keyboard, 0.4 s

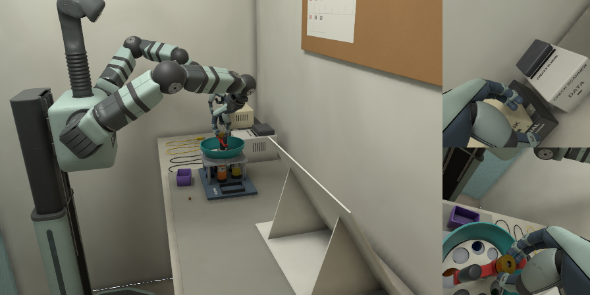R -16 429 1304, 0 100 0, -79 0 61, 23, tips 13 21 104, 20 56 105, 5 57 105, -8 34 55. L -28 424 1589, 1 100 0, -99 1 -17, 45, tips 12 -10 105, 20 -68 105, 6 -68 105, -9 -34 55. Base. Camera 620, -2 35 94, 100 5 0

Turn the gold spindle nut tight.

R> e12 x20 thumb 1 11 -4 index -1 -6 -2 middle 0 -5 -2 ring 0 0 -3
